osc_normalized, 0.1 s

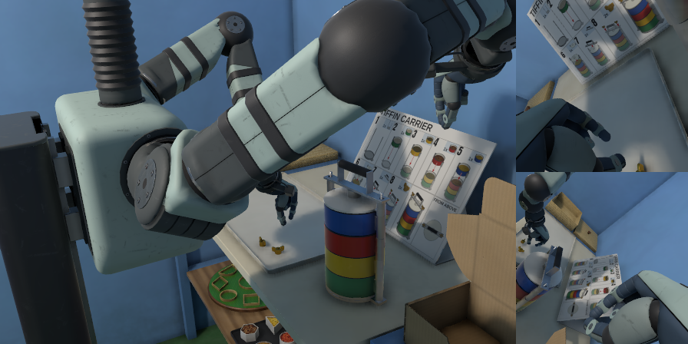R 493 -203 421, 8 15 -99, 39 91 17, 0, tips 14 33 102, 15 44 103, 5 37 61, -8 34 54. L 427 207 101, 0 1 -100, -86 -50 -1, 10, tips 13 -23 104, 13 -56 105, 6 -36 62, -8 -34 55. Base. Camera -81 -778 654, 38 85 -36, 90 -43 -6

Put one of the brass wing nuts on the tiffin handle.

[0.000, 0.000, 0.000, 0.000, 0.000, 0.000, 0.79, 0.000, -0.007, 0.004, 0.000, 0.009, 0.003, 0.000, 0.000, 0.000, 0.000, 0.000, 0.000, -0.033, 0.032, -0.090, 0.002, 0.000, 0.011, 0.67, 0.000, 0.000, 0.000, 0.000, 0.000, 0.000, 0.000, 0.000, 0.000, 0.000, 0.000, 0.000, 0.000, 0.000, 0.000]
